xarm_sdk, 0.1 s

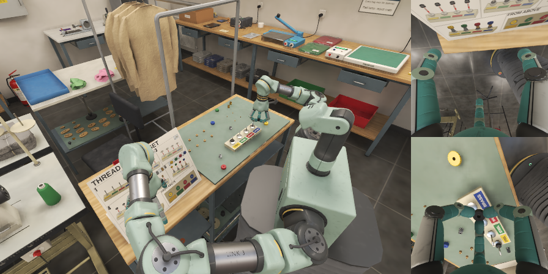R 269 -534 902, 0 0 -100, -10 99 0, 17, tips 0 -18 132, 14 8 131, -14 8 131. L 516 213 1006, 0 0 -100, 0 -100 0, 142, tips 0 82 147, 71 -41 147, -71 -41 147. Base. Camera 181 517 1664, 29 -70 -66, -93 -36 -3
right.set_servo_cartesian([269.1, -534.0, 901.9, -179.7, -0.2, -174.2])
right.set_gripper_position(102)
right.move_thumb(0.0, -17.8, 131.6)
right.move_index(13.8, 7.8, 131.4)
right.move_middle(-13.9, 7.8, 131.3)
left.set_servo_cartesian([516.3, 213.1, 1005.8, -179.9, 0.1, 0.1])
left.set_gripper_position(850)
left.move_thumb(0.0, 82.0, 146.6)
left.move_index(71.1, -41.0, 146.5)
left.move_middle(-71.1, -41.0, 146.5)
base.move(0.0, 0.0, 0.0)

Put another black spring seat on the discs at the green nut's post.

right.set_servo_cartesian([311.8, -477.8, 907.4, -180.1, 0.2, -174.7])
right.set_gripper_position(14)
right.move_thumb(0.0, -15.2, 130.1)
right.move_index(10.5, 6.0, 129.1)
right.move_middle(-10.4, 6.1, 129.1)
left.set_servo_cartesian([516.2, 213.0, 1006.0, -180.0, 0.1, 0.0])
base.move(0.0, 0.1, 0.0)
